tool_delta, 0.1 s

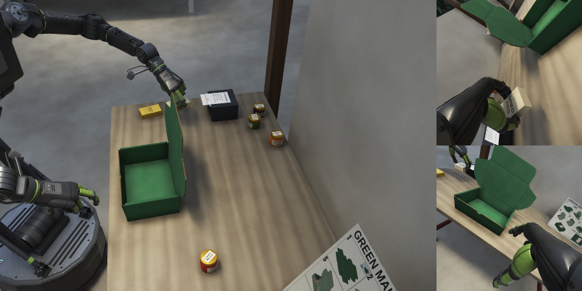R -395 839 687, 3 98 19, 95 -8 30, 96, tips 15 -12 123, 24 105 125, 7 107 125, -10 40 66, -21 39 60. L -149 885 1242, 38 92 5, -52 17 84, 45, tips 15 -15 124, 24 -75 125, 6 -76 125, -10 -40 58, -21 -40 53. Base. Camera 989, 0 67 75, 100 -1 0

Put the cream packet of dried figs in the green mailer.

R500500500t500500500i500501500m500499500r500500500l500500500 L538485472502500504485t501477496i499510498m500511498r500499499l500499499 B500500500
